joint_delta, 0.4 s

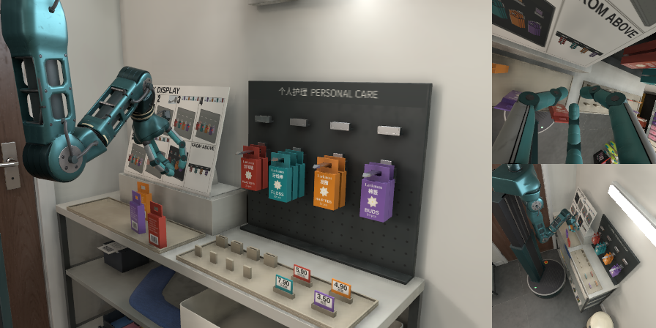R joints -48 -5 134 16 -97 112, 317 231 189, 47 -3 -88, 35 -91 22, 24, tips 0 -20 152, 17 10 153, -18 10 153. Torso joints 840. Base. Camera 265 -838 427, 22 95 -21, 97 -23 0

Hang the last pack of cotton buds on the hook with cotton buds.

R432495447519583863501t500499500i500500500m500500500
